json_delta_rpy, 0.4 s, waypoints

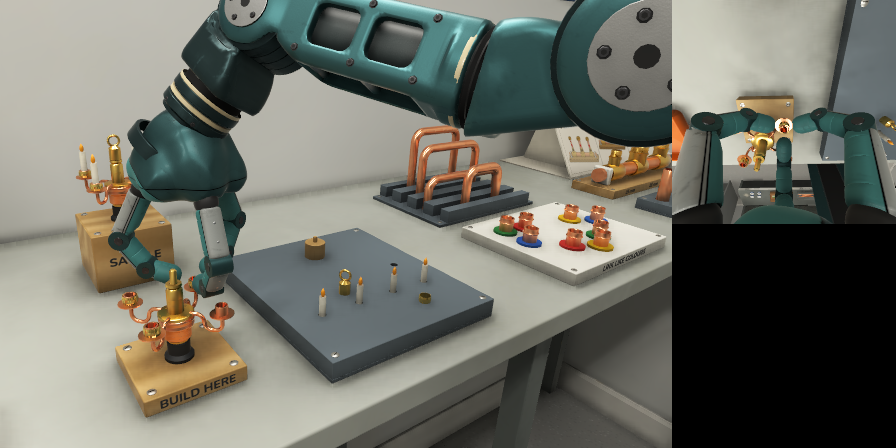R 539 116 56, 1 0 -100, -71 -71 0, 23, tips 0 -20 137, 17 10 136, -17 10 137. Camera 164 362 286, 60 -72 -36, -76 -65 4

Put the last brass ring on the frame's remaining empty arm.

{"arm": {"position": {"x": -0.7, "y": -1.8, "z": 6.2}, "grip": 0.17, "thumb": {"thumb_x": 0.0, "thumb_y": -0.9, "thumb_z": 0.0}, "index": {"index_x": 0.8, "index_y": 0.6, "index_z": 0.0}, "middle": {"middle_x": -0.8, "middle_y": 0.6, "middle_z": 0.0}}}
